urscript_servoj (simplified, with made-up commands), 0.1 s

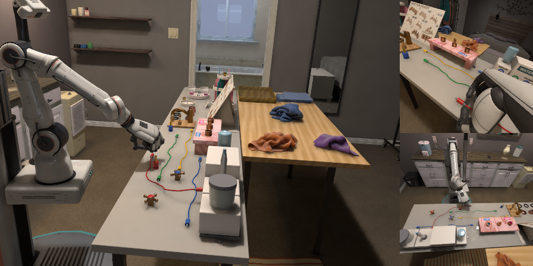R joints 3 -22 146 42 30 -47, 456 97 45, -1 34 -94, 100 4 1, 15, tips 24 41 155, 24 93 156, 9 62 105, -14 57 94, -30 55 84. Torso joints 350. Base. Camera 547 -1403 672, 9 94 -34, 100 -8 4
servoj([0.0601, -0.3762, 2.5528, 0.7268, 0.5257, -0.8118])
rq_move(227)
set_thumb([0.024, 0.041, 0.155])
set_index([0.024, 0.093, 0.156])
set_middle([0.009, 0.062, 0.105])
set_ring([-0.014, 0.057, 0.094])
set_little([-0.030, 0.055, 0.084])
set_torso([0.350])
set_base([0.000, 0.000, 0.0000])

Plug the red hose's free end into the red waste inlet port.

servoj([0.0671, -0.3677, 2.5516, 0.7648, 0.5527, -0.8700])
rq_move(226)
set_thumb([0.024, 0.040, 0.155])
set_ring([-0.014, 0.058, 0.093])
set_little([-0.030, 0.056, 0.084])
set_base([0.000, 0.000, 0.0001])
